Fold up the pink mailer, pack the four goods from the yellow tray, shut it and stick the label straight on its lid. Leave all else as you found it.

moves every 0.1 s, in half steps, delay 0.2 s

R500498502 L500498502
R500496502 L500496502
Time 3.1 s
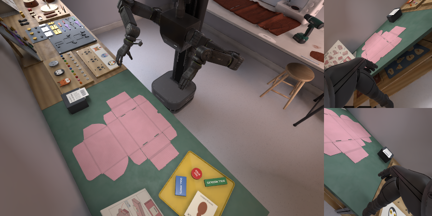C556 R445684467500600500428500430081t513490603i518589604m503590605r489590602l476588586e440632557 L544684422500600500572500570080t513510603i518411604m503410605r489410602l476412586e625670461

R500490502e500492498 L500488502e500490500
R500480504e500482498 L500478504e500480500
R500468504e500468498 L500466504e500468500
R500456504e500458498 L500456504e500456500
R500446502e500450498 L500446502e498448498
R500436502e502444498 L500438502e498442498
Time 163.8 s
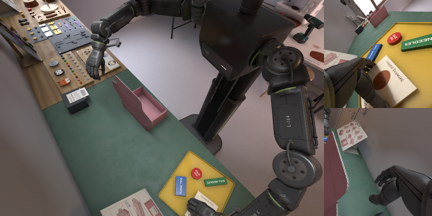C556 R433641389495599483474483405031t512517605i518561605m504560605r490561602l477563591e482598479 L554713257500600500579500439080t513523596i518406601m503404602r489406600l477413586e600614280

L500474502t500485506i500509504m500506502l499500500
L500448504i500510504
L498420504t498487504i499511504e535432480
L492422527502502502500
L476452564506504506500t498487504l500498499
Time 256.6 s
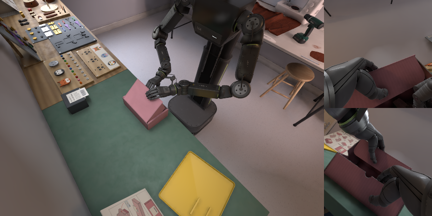C556 R493701413474575439449436442035t513516604i517563605m503564605r490563602l477566592e503669527 L491681394418557493549575544041t513488605i518433605m503434605r490433602l476432592e609658389

L511530509481500521500
Ri500497500 L511532509480500523500
L511532509482500523500
L509530509483500521500l501500500
L507530508483500519500
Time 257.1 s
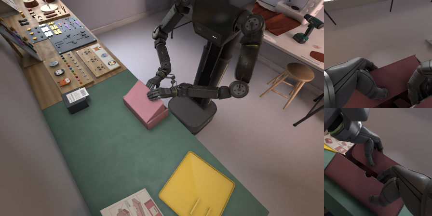C556 R493701413474575439449436442035t513516604i518564605m503564605r490563602l477566592e503669527 L492685395413547488540584536041t513488605i518433605m503434605r490433602l476432592e609663394

L507528508485500517500
L506516506494500506500t498499499
L506504506509498489500
L506496506520496475500
L507492508526496468500t498502500
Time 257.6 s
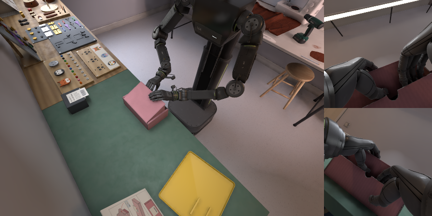C556 R493701413474575439449436442035t513516604i518563605m503564605r490563602l477566592e503669527 L493690396409537484532590528039t513486604i518433605m503434605r490433602l477431592e608664397

L509488507528498466500
L507484508528498466500l499500500
L505484508528498466500t498499500
L505484508528498466500t500499500m500502500
L505486508528498464500t501500500
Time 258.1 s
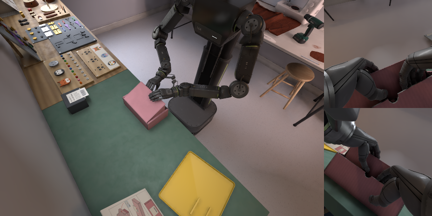C556 R493701414474575439449436443034t513516604i518563605m503562605r490563602l477566592e503669527 L495689397420560490550574545043t511488604i518433605m503432605r490432602l477432592e613663394

Ri499498499r499501501 L505488508528498464500t502500500r499503500e477450455
L504490506520498473500
Ri499498500
Rm500502501 Lr500504500
Ri500498500 L502500502
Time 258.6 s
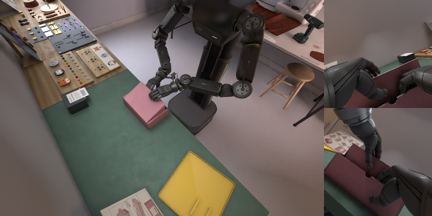C556 R493701413474575439449436443034t513516604i517563605m503562605r489563602l477566592e503669527 L496687398436577501563552558042t512488604i518433605m503433606r489431602l477432592e610655387

Rm500503501r500501500 Lr501505500
Lm500502499
Lr501506500
Ri501498500m500504500r500502500 Lr500506499
Lm500502500r500506499
Lm500502500
Rr500502499 Lr500506499
hold
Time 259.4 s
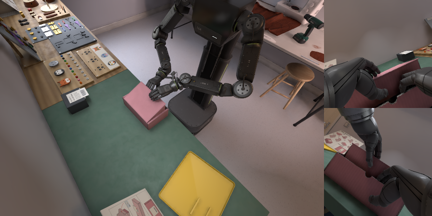C556 R493701414474575439449436443034t513516604i518563605m503562605r489563602l477566592e503669527 L496687398437578502564551558042t513488604i518433605m503434605r489432602l477432592e609655387

Ri500499500m500504501 Lr500506499
hold
Rr500502501 Lr500506499
Rm500504500
Lr500507499
hold
Rr500501500
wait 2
Ri499498499
Rm500504501r500501500
Rr500500501
Rr500500501
Rr500499500
Rr500500499
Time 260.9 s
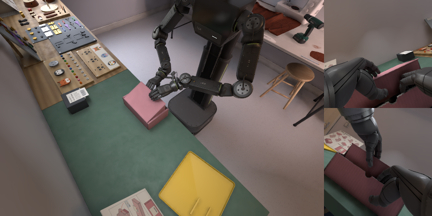C556 R493701414474575439449436443035t513516604i517563605m503563605r489564602l477566592e503669527 L496686399437578502564551558041t513488604i518433605m503434605r489433602l477432592e609655387

Ri501499500r500500499 Lm500500501
hold
Lr501507499
R500498500496500506500 L502500504502500498500t500505500i500495500m500495500r501502500l500495500
R498496500485500517500 L504500506504498494500t500511500i500490500m500487499r500495500l500490499
R498492502476500526500 L505500508505498492500t500511500i500489500m500486499r500493500l500490498
R498492504470498532500 L507500508505498490500m500492499r500491500
R504492506470498534500i500499500 L506500506505498488500m500498500r500493500
R511492509468498536500 L504500506505498488500
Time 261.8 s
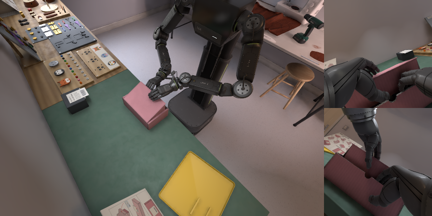C556 R492700413467566433456426449035t513516604i518563605m504563605r489564602l477566592e506671527 L496687399440580503565547559063t513498604i518423605m503421605r490426602l476421590e609654386

R525490520470498534500 L504500506505498488500r499499500
R538486533474500528500i500501500 L504498506505498488500m500501500
R538480556479502521500m500498499 L504498506505498488500m500502500
R514470583487508513500m500497499 L507498508505498488500r499503501
R485464603492512505500 L507506510501496488500m500503500
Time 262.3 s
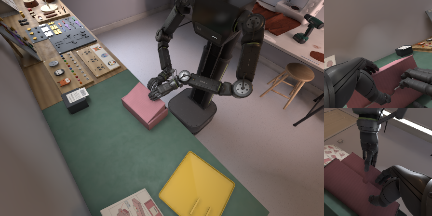C556 R495698416455544422474410464036t513516604i518562605m504567606r489564602l477566592e509673528 L497687400446584505568540562067t513500604i518422605m503419605r490418602l477420590e607652385

R462460613494514498500m500498500 L509522511495494488500m500504500r500504501
R456466597496512496500 L507534512491494487500r500504500
R468478562 L507536510493494484500m500504500r500504500
R484488529 L505530508497494482500r500504500
L504526506499496482500e476496504
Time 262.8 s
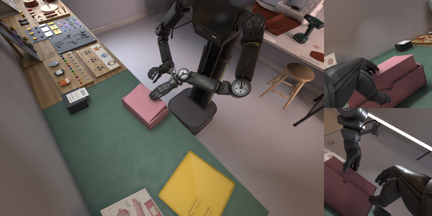C556 R492690437448537423475407472035t513516604i518563605m504563605r489564602l477566592e507667546 L499690402454589502569534563066t513500604i518422605m504420605r489420602l477420590e604652386

L504522504499496484500
L502516504499498490500
L502514502502498494500
L502512502m499503501
L502510502504500498500
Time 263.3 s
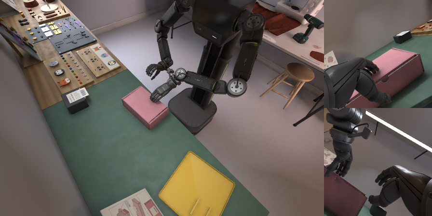C556 R490690439447537424474407473035t513516604i518563605m504563605r489564602l477566592e506666547 L499695403464593499571528565066t513500604i518422605m504421605r490422602l477420590e601652386

hold
Lr500499500
hold
hold
Lr500499500
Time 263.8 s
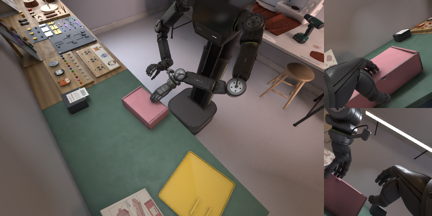C556 R490690439447537424474407473035t513516604i518563605m504563605r489564602l477566592e507666547 L499697403465594500571526565066t513500604i518422605m503421605r489421602l477420590e601652387

Lm500504500
R500500500
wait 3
L506482504t500494500i500505500m500506500r500505500l500504502
L509460507t500488500i500511500m500511500r500510500l500509502
R502498500 L506440504500502500500t500487500i500512500m500512500r500512500l500511501
L504436494496504502500t500498500i500501500m500501500r500506500l500506500e500470476
Re494498496 L498444468490514505500t501488499i500505500m500503500r500506500l500505500
L492456444485524509500t500499500i500503500m500503500r500502500l500502500
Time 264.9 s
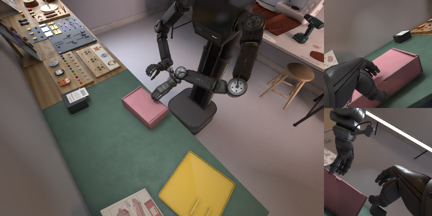C556 R490690439447537424474407473035t513516604i518563605m504563605r489564602l477566592e506666547 L500691403465594501571526565044t513489604i518432605m503432605r489432602l477431592e601650385

L491460422481532511500t500497500i500505500m500505500r500503500l500503500
L490460414479536513500t500492499i500505499m500503499
L494458414479536513500t502475493i500513497m500506498
L494456414479536513500t500497500i500503500m500502500
L496454414479534513500t499509502i500497501m500500501
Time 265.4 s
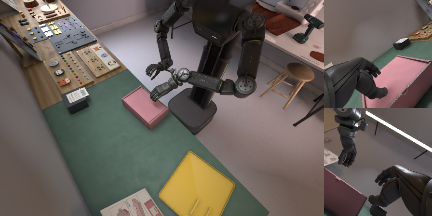C556 R490690439447537424474407473035t513516604i518563605m504563605r489564602l477566592e506666547 L498681390459591497580538547031t513481604i518438605m504436605r489436602l477434592e607640377

L498452416479534511500
L500450416479536511500
L503452422479534511500
L504462442485524509500i500499500
hold
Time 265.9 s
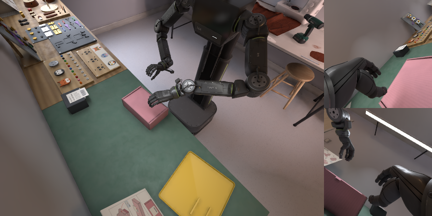C556 R490690439447537424474407473035t513516604i518563605m504563605r489564602l477566592e506666547 L497673374451587495585549521034t512484605i518438605m503437605r489436602l477434592e611630373

hold
hold
hold
R461500513506510496500
R421502523511520489500
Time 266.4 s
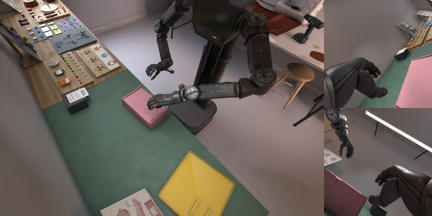C556 R490690439447537424474407473035t513516604i518563605m504563605r489564602l477566592e506666547 L497668366447585495584553509035t512485605i518437605m503437605r489436602l477434592e612623370

R392502531515528487500
R384502536517530485500
R382500538517532485500
R380498540517532485500e472474508
R381496542517532483500
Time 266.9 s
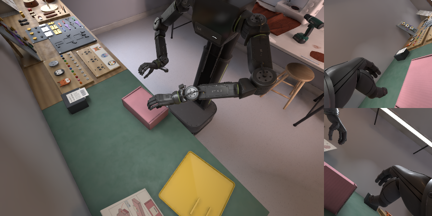C556 R472691444440547436463412470035t513516604i518563605m504563605r489564602l477566592e502662550 L497668366447585495584553509035t512485605i518437605m503437605r489436602l477434592e612623371

R381496544517530483500
R383496546517530483500
R383494548517530483500
R385492548517532483500e467472492
R391492547517530485500
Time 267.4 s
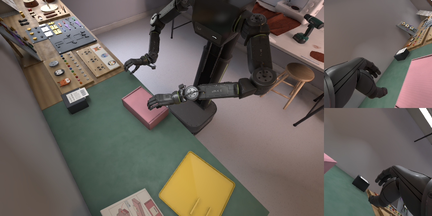C556 R447691453435562456446421470035t513516604i518563605m504563605r489564602l477566592e497657550 L497668366447585495584553509035t512485605i518437605m503437605r489436602l477434592e612623371

R424492535511520489500
R459494521506512494500
hold
hold
hold
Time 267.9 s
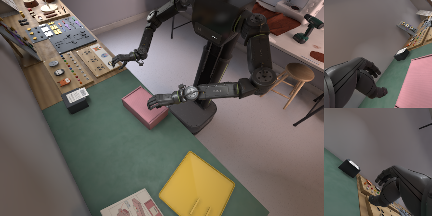C556 R429690461435571472435429472035t513516604i518563605m504563605r489564602l477566592e493653549 L497668366447585495584553509035t512485605i518437605m503437605r489436602l477434592e612623370

hold
B503502499
B511509497
R502500498 B521518495
B532526493
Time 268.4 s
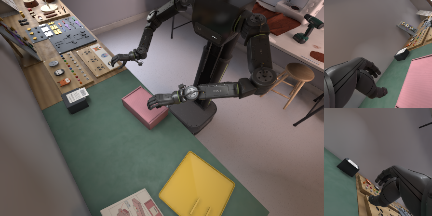C556 R429690460435571472435429473035t513516604i518563605m504563605r489564602l477566592e492653547 L496668366447585495584553508035t512485605i518437605m503437605r489436602l477434592e611623368

B540532491
B545536490
B545537489
B543535490
B538531491
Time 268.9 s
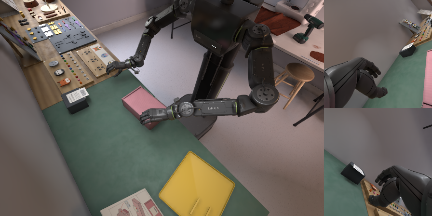C556 R423691437434571475434429475035t513516604i518563605m504563605r489564602l477566592e490653523 L487669340447585497585553506035t512485605i518437605m503437605r489436602l477434592e602623340

B530525493
B520516495
B509507498
hold
hold
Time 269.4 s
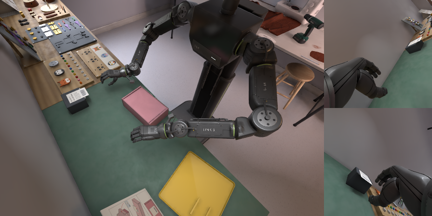C556 R420690423433571477433429476035t513516604i518563605m504563605r489564602l477566592e488653509 L482669324447585498585553504035t512485605i518437605m503437605r489436602l477434592e597623323

hold
hold
hold
hold
hold
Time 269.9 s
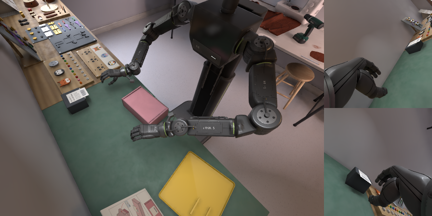C556 R420691424433571477433429477035t513516604i518563605m504563605r489564602l477566592e488653508 L482668326447585498585553504035t512485605i518437605m503437605r489436602l477434592e596623323

hold
hold
hold
hold
Rt500497501i500503501m500501500r500499500
